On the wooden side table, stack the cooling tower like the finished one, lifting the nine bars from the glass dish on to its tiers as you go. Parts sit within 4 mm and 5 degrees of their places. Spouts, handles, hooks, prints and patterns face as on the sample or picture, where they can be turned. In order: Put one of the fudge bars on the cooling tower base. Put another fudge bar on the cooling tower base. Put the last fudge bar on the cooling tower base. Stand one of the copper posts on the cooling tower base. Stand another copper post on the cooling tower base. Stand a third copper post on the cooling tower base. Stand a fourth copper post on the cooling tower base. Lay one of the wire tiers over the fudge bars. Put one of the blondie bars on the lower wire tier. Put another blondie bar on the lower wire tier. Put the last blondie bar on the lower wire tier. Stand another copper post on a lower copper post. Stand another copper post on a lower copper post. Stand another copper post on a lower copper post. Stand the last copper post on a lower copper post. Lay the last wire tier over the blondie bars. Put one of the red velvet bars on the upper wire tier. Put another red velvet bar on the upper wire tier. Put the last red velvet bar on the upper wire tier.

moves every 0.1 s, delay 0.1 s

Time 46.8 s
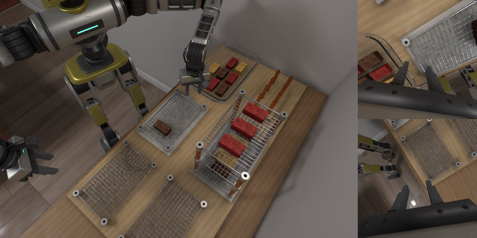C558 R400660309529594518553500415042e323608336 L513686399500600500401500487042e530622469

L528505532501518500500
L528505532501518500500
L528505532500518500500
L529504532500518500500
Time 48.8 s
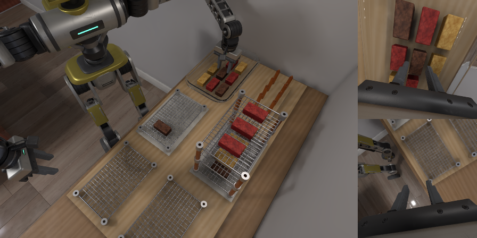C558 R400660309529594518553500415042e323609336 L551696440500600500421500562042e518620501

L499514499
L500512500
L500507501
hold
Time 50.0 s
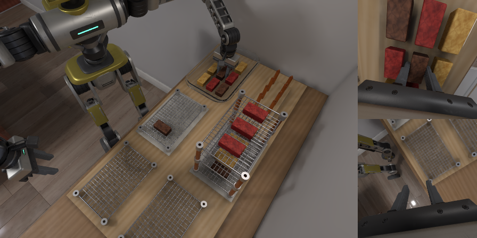C558 R400660309529594518553500415042e323609336 L550702440500600500421500562034e519621499

hold
hold
L500500500500500500497
L500500500500500500496
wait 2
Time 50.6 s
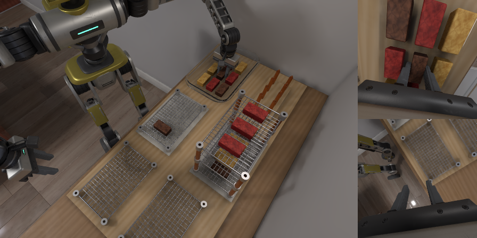C558 R400660309529594518553500415042e323609336 L550702440500600500421500562030e519621499

hold
L500488500
L500475499
L498464498500494500500
L495460495500488501500
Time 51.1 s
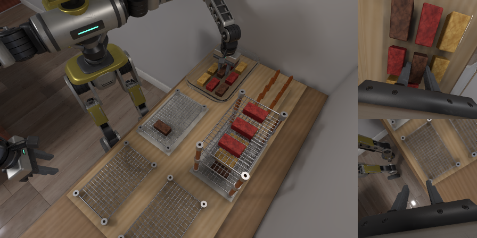C558 R400660309529594518553500415042e323609336 L550695440500600500421500561030e518620502

L489465488500485500500
L482475480500483500500
L477487474500482500500
L475496471501482500500
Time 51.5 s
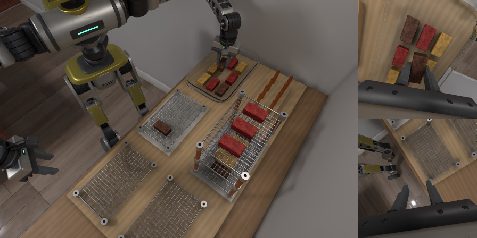C558 R400660309529594518553500415042e323609336 L544681433500600500408500540030e519620500

L474501471501482501500
L473503471500482501500e512501479
Re500497501 L473503471500482500500e511499478
L473503470500482500500e512500476
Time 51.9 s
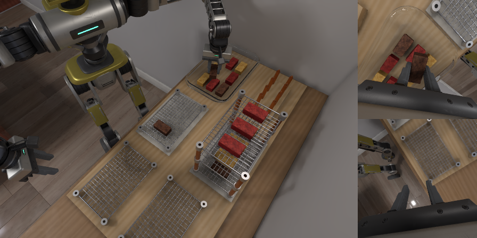C558 R401660309529594518553500415042e323609336 L534681422500600501401499517030e523620493

L474502470499482500500e511501473
L474503471500482500500
L473503471500482500500
L473503471500482500500
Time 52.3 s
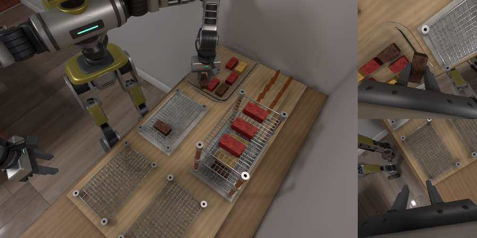C558 R400660309529594518553500415042e323608336 L520683407500600501401500486030e529621477

L474503471500482500500
L474503471500482500500
L474503470499482500500e503501464
L473503470499482500500
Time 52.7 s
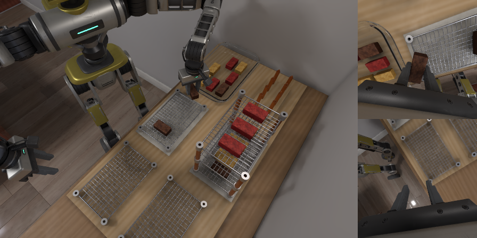C558 R400660309529594518553500415042e323608336 L508684394500600501408500460030e530622460

L473503471500482500500
L474505472500482500500
L476510473500482500500
L478516475500483500500
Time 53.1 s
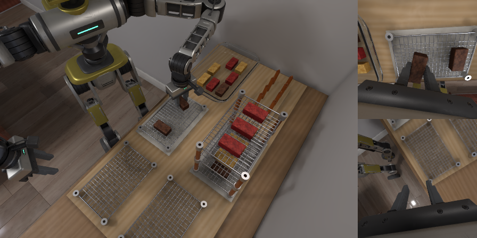C558 R400660309529594518553500415042e323608336 L497686383500600500421500439030e529624447

L484520483500485500500
L492520492500488500500
L497512497499494500500
L499504499
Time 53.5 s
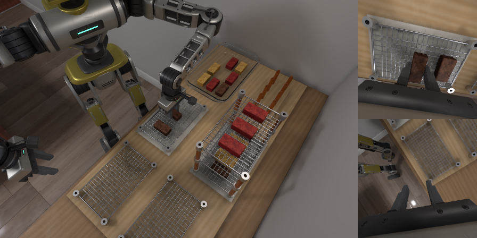C558 R400660309529594518553500415042e323608336 L490695375500600501438501422030e526629436

hold
hold
L501505500500500501500
L501510501
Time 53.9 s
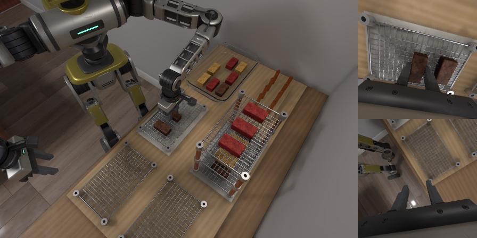C558 R400660309529594518553500415042e323608336 L490695375500600500438500422030e526630437

L500507501
L500502500500500500517
hold
hold
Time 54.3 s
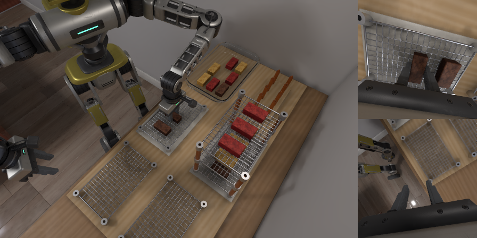C558 R400660309529594518553500415042e323608336 L490698375499600500438500422046e526631437

hold
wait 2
L500488500
L501477501500499500500e503486503
L508474506500493500500
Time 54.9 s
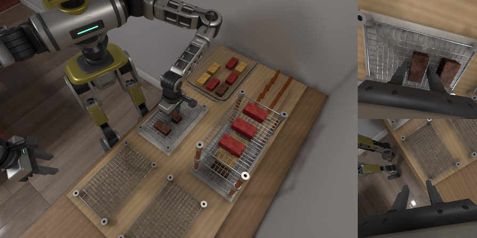C558 R400660309529594518553500415042e323608336 L490694375499600500438500422047e527628437

L516477512500487500500
L521485515500484500500
L522494515500483500497
L522498515500483500500
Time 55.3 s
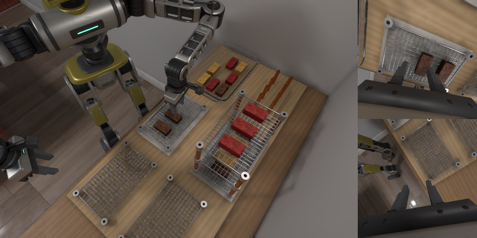C558 R400660309529594518553500415042e323608336 L498686380500600500455500411046e529624447

L522500516501483500500
L523501516501482500500
L523502516500482500500
L522502516500483500500
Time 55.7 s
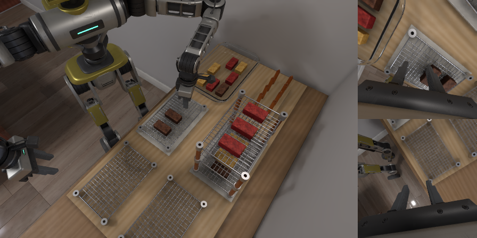C558 R400660309529594518553500415042e323608336 L508686387499600500481500402044e530624457

L522501516500483500500
L522501516500482499500
L522502516500482499500
L523501515500483500500
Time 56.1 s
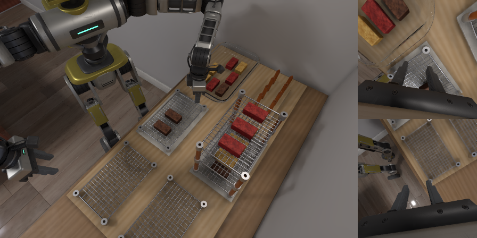C558 R400660309529594518553500415042e323608336 L518687394500600500508500400044e530624466

L523501515500483500500
L522501516501483500500
L522501516501483500500
L523502516500482500500
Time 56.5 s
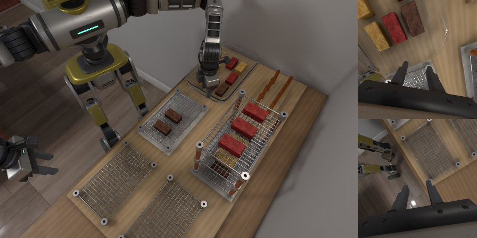C558 R400660309529594518553500415042e323608336 L528687401500600500534500406044e529624474

L522502516500482500500
L522502516500483500500
L522502515500483500500
L522503515500482500500
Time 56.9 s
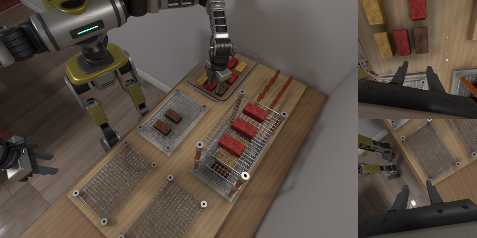C558 R400660309529594518553500415042e323608336 L538688408499600500558500419044e528623480

L521505515500483499500
L517509512500486499500
L511510508501488500500
L506506504
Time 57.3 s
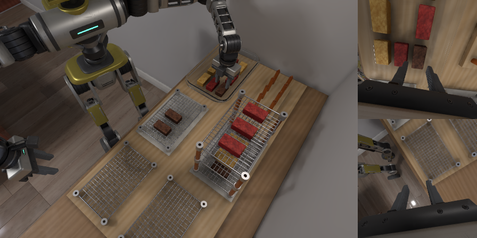C558 R400660309529594518553500415042e323608336 L546691413500600500575500433044e527623482

L502502500500498500500
hold
hold
L499507500500501500500
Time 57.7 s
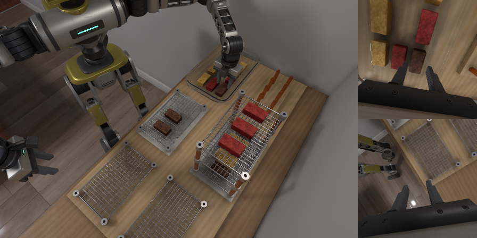C558 R400660309529594518553500415042e323608336 L547692414500600500579500439044e527624482

L500515500
L500517500499501500500e501500498
L500516500
L501514500
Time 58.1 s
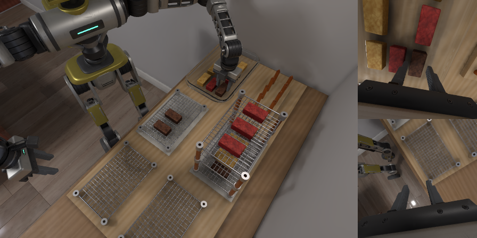C558 R400660309529594518553500415042e323608336 L547698414500600500578500437044e527624481

L500512500
L500507500
hold
hold
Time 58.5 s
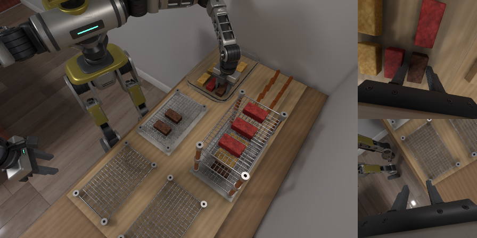C558 R400660309529594518553500415042e323608336 L547702414500600499578500437044e527625480

L499500500500500500497
L500500500500500500496
hold
L500500500500500500497
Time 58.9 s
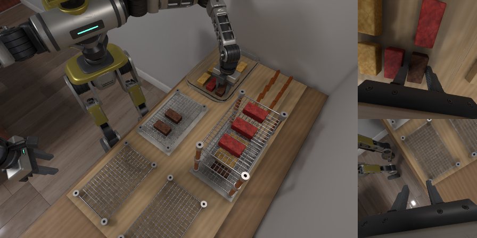C558 R400660309529594518553500415042e323608336 L547702414500600499578500437040e527625480

hold
L500500500500500500497
hold
hold
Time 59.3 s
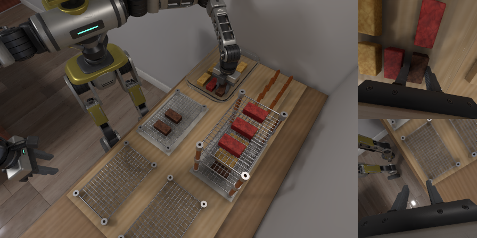C558 R400660309529594518553500415042e323608336 L547702414500600499578500437035e527625480

L500500500500500500497
hold
hold
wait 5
L500488500
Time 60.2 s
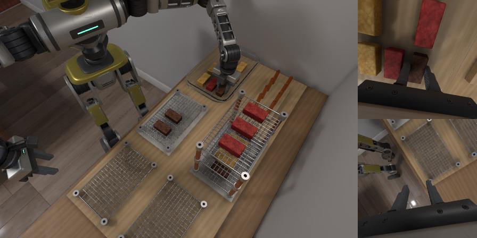C558 R400660309529594518553500415042e323608336 L547702414500600499578500437032e527625480

L499476500500501500500
L499468499500506500500
L497468498501512500500
L491475495500516500500
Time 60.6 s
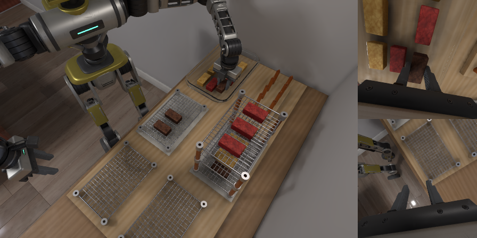C558 R400660309529594518553500415042e323608336 L547692414500600500574500432032e527623482

L485484492500517500500
L482491489500517500500
L480496488500518500500
L479499488500518500500
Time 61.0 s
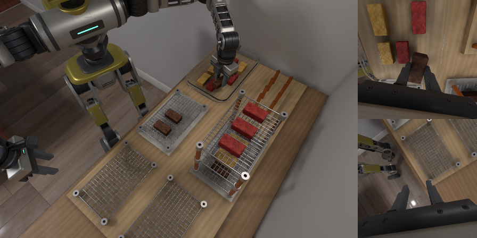C558 R400660309529594518553500415042e323608336 L540685410500600500554500416032e527622481

L479500488500517500500
L479501488500517500500
L479501488500517500500
L479500488500518500500
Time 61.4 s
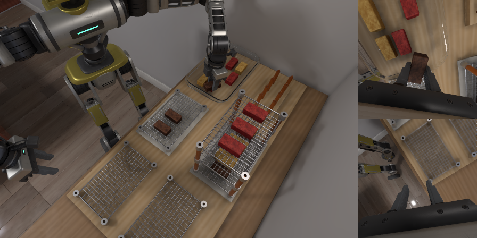C558 R400660309529594518553500415042e323608336 L532685406500600500532500405032e528623478

L479500488500518500500e503499487
L478501488500517501500e503498486
L479501489500517501500
L479501489500517500500
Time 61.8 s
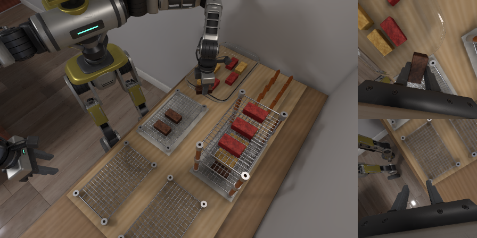C558 R400660309529594518553500415042e323609336 L521686400499600500502500400032e530623471

L479501488500517500500
L479501488500517500500
L479502488500518500500
L479504489500518500500
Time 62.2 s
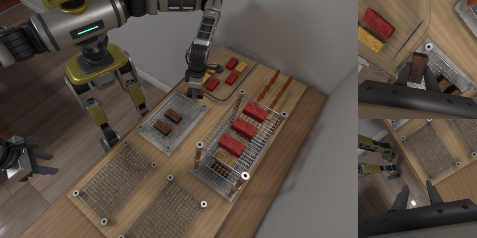C558 R400660309529594518553500415042e323608336 L512686395500600500475500403032e530624463

L480507489500517500500
L483511490500517500500
L486515492500517500500
L491516495499515500500
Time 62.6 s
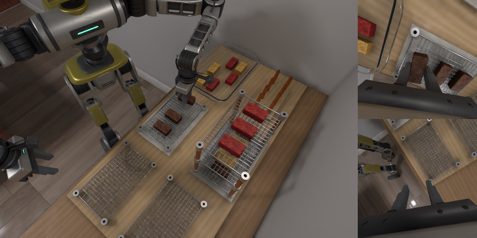C558 R400660309529594518553500415042e323608336 L504689391500600501453501412032e530625457

L495515497499511500500
L498509499500506500500
hold
hold
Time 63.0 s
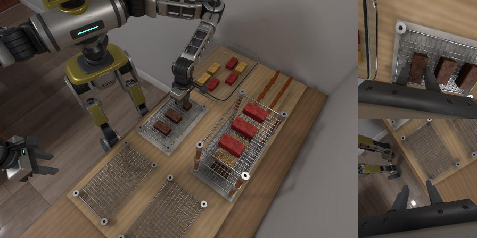C558 R400660309529594518553500415042e323608336 L501695389500600500438500421032e530628454

L501503501
L501506501500500501500
L500506501
L500505500
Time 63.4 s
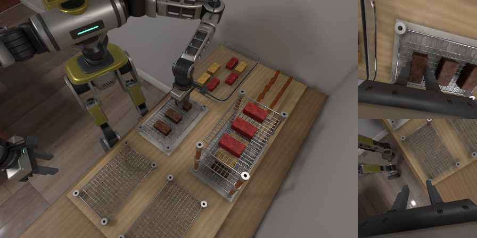C558 R400660309529594518553500415042e323609336 L501697389499600500438500421032e530629455

L500503500
L500501500500500500515
hold
hold
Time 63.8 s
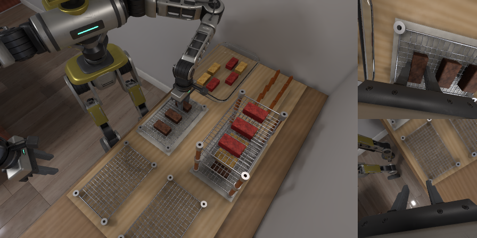C558 R400660309529594518553500415042e323609336 L501698390499600500438500421047e530629455

hold
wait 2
L500489500e501491500
L502476500
L509465500499500498500
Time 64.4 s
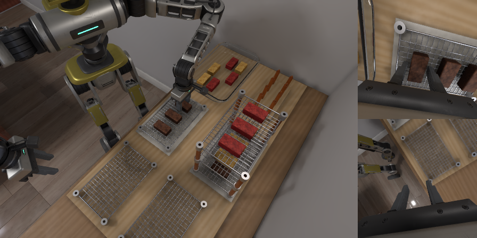C558 R401660309529594518552500415042e323608336 L502694389499600500438500421047e530626455

L520462501497500496500
L534471501496500495500
L545483501496500494488
L552492501496500494500
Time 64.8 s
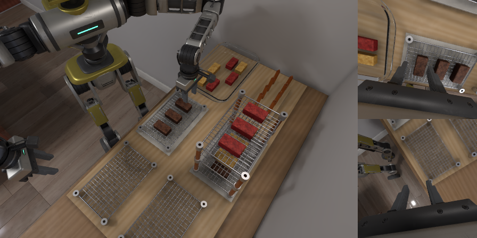C558 R400660309529594518553500415042e323608336 L513681390506600495438500421047e530621462

L553496502495500494500
L553498502495500493500
L552498501495500493500
L552498501495500493500
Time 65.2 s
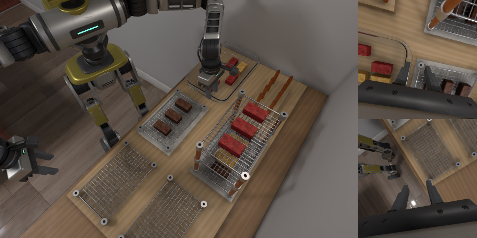C558 R400660309529594518553500415042e323608336 L536679390515598488438500421035e530621469

L552497502496500493500
L552497502496500494500
L552497501495500494500e500497502
L552497501495500493500
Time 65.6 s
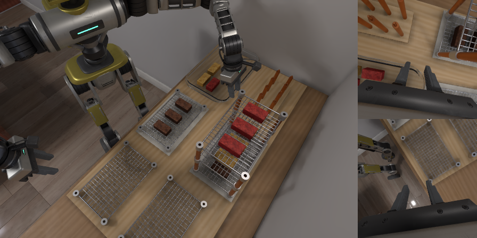C558 R400660309529594518552500415042e323608336 L560678390524595481438500422035e530621471

L551496501495500493500
L543498501496500494500
L532499501497500496500
L517499500498500498500
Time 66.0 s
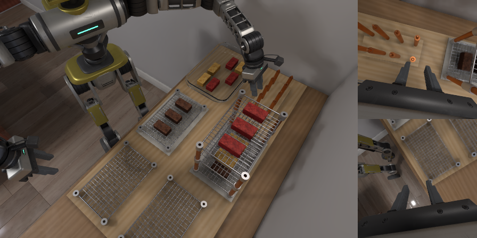C558 R400660309529594518552500415042e323608336 L580677391532592475438500422035e530622468

hold
hold
hold
L501509499
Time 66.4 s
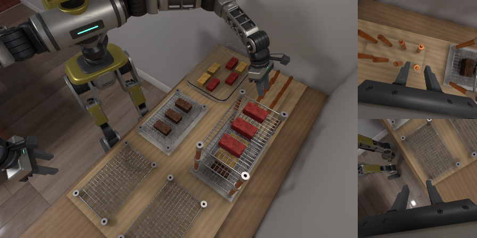C558 R400660309529594518552500415042e323608336 L583676391533591474438500422035e530622468

L502518499
L502527498
L502531498500500499500
L502528498
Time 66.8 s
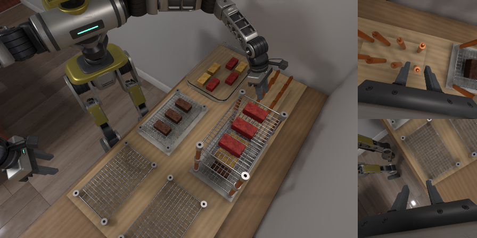C558 R400660309529594518553500415042e323608336 L584683390533591474438500422035e530624467

L501522498
L501517499
L501513499
L501507499
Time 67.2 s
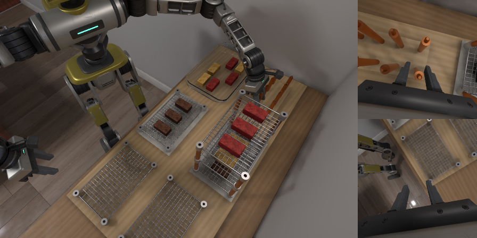C558 R400660309529594518553500415042e323608336 L584695389533591474438501422035e530628464

hold
hold
L500499500499500500465
hold
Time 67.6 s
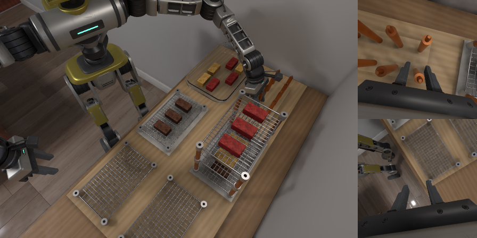C558 R400660309529594518553500415042e323608336 L585696389533590474438500422034e530628464

hold
hold
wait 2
L500489500
L498475500
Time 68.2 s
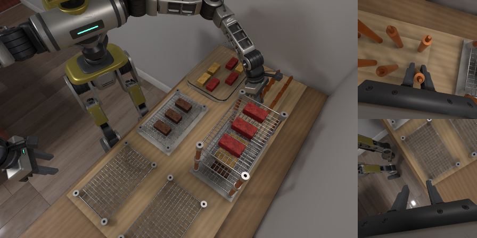C558 R400660309529594518553500415042e323608336 L585696389533590473438500422015e530628464

L490464498
L480461497
L467469495e500486511
L456481493
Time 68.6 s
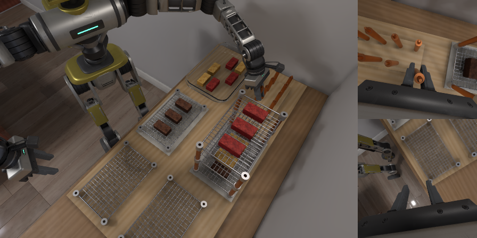C558 R400660309529594518553500415042e323608336 L578680388534590473438500422015e530622469

L450493492
L448501491
L448505490
L449505489
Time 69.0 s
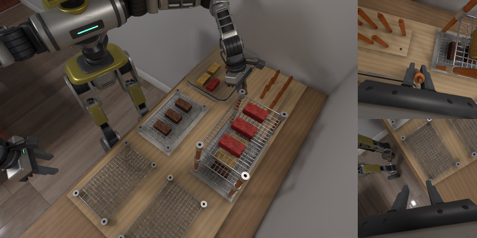C558 R400660309529594518553500415042e323608336 L556677385534590473438500422015e530622471

L449505486
L450505482
L452505478e502501467
L454505475e501500463
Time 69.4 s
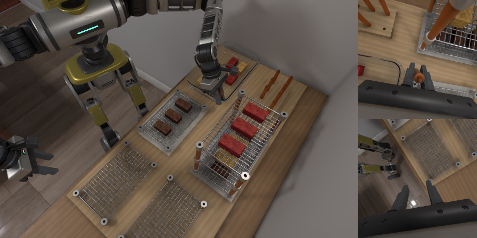C558 R400660309529594518553500415042e323608336 L533679378534590473438500422015e530623461

L457505472
L459505469
L461504465
L463504463
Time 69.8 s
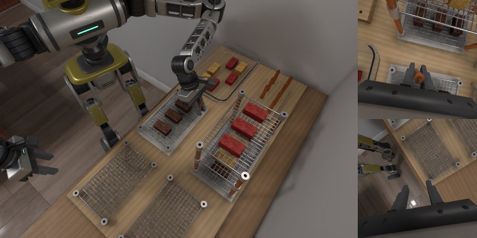C558 R400660309529594518553500415042e323608336 L516681367534590473438500422015e529624447

L465504462
L466505461500500500500e478502450
L466506461
L468507463
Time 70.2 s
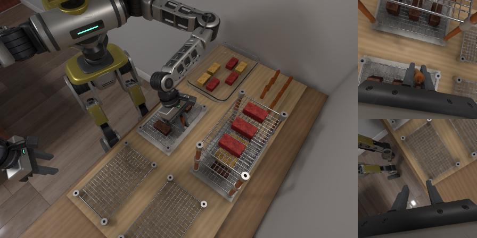C558 R401660309529594518552500415042e323608336 L498684348534590474438501421015e518627420

L475511471
L483512480
L492508490
hold
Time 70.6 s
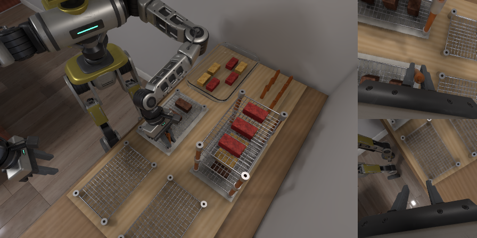C558 R400660309529594518553500415042e323608336 L488688337534590474438500421015e511630410

hold
L500500501
hold
L500502501
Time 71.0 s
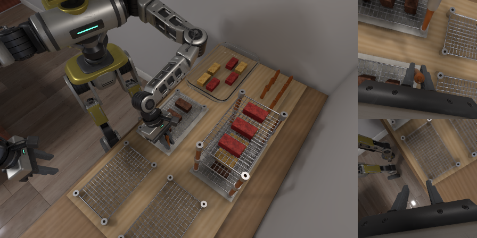C558 R400660309529594518553500415042e323608336 L488688337534590473438500421015e511630410

L500504502
L499505501
L499505500
L500505500
